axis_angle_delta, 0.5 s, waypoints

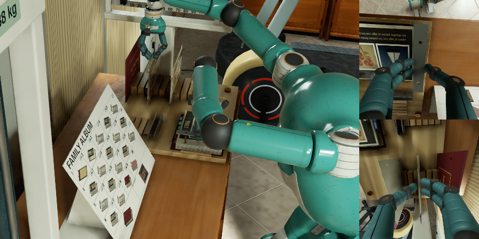R 510 -496 194, -1 1 -100, 96 -29 -1, 7, tips 0 -12 145, 12 11 146, -12 12 147. L 388 -141 88, 1 -1 -100, 29 96 0, 20, tips 0 19 145, 12 -19 147, -12 -18 147. Base. Camera 691 1389 1104, -13 -84 -53, -99 12 5

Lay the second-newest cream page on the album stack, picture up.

right position: 0.0 0.0 -0.5; thumb: 0.0 0.0 0.0; index: 0.0 0.0 0.0; middle: 0.0 0.0 0.0
left position: 0.0 0.1 -0.5; rotation: -0.53 0.77 -0.36 1.2; gripper: 0.5; thumb: 0.0 -0.5 -0.2; index: 0.0 0.4 -0.1; middle: 0.0 0.4 -0.1
base: -0.1 0.0 0.0
